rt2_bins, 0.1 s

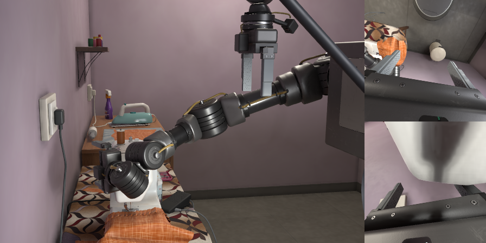R 742 -366 978, 41 -91 -2, -4 1 -100, 110. L 390 -21 1223, 0 0 -100, 0 100 0, 110. Camera 689 804 1293, -16 -97 -16, -99 17 0

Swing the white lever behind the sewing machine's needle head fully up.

0 128 128 128 128 128 128 5 128 128 128 128 128 128 0
